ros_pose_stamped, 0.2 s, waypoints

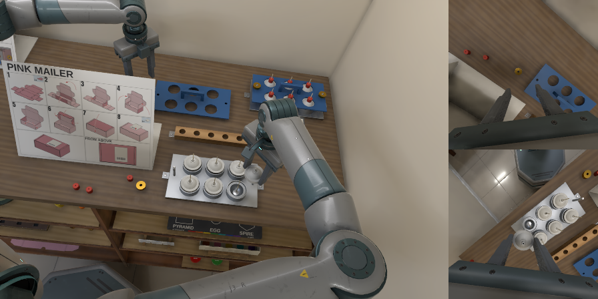R 641 -296 154, 0 0 -100, 31 95 0, 55. L 732 202 132, 0 0 -100, 97 -26 0, 67. Base. Camera 171 -388 950, 50 22 -84, 55 -83 12
right_pose: {position: {x: 0.6408, y: -0.2956, z: 0.1544}, orientation: {x: 0.155, y: 0.988, z: 0.000, w: 0.002}}
right_gripper: {position: 0.0547}
left_pose: {position: {x: 0.7320, y: 0.2023, z: 0.1315}, orientation: {x: -0.794, y: -0.607, z: 0.000, w: 0.001}}
left_gripper: {position: 0.0668}
base: {forward: 0.0000, left: 0.0000, turn_left: 0.000}

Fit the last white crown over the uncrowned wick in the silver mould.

right_pose: {position: {x: 0.6248, y: -0.2671, z: 0.1222}, orientation: {x: 0.131, y: 0.991, z: 0.000, w: 0.002}}
right_gripper: {position: 0.0449}
left_pose: {position: {x: 0.7322, y: 0.2022, z: 0.1316}, orientation: {x: -0.794, y: -0.608, z: 0.000, w: 0.001}}
base: {forward: -0.0001, left: 0.0001, turn_left: 0.000}
